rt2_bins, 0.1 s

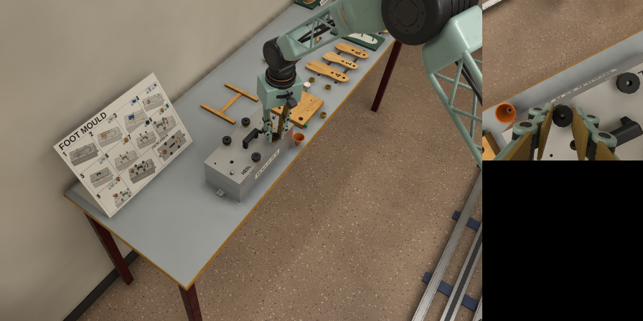R 884 -279 151, 0 0 -100, 58 82 0, 30. Base. Camera 428 548 1187, 36 -50 -79, -81 -59 1

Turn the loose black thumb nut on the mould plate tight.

0 128 128 128 128 128 101 226 128 128 128
